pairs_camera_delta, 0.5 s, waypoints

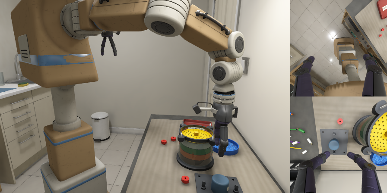R 234 158 573, 3 96 26, 19 -26 94, 45, tips 0 -31 146, 0 31 147. L -221 -260 1093, 1 97 25, 67 18 -72, 126, tips 0 75 146, 0 -74 147. Base. Camera 467, -2 -97 -25

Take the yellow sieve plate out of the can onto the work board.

R: position x=-16 y=-48 z=+73 rotation rx=-0.2 ry=+1.6 rz=+0.8 grip=-22 thumb thumb_x=+0 thumb_y=+8 thumb_z=-1 index index_x=+0 index_y=-11 index_z=-2 | L: position x=+0 y=+0 z=+0 rotation rx=+0.0 ry=+0.0 rz=-0.1 | base forward=+0 left=+0 turn_left=+0.0
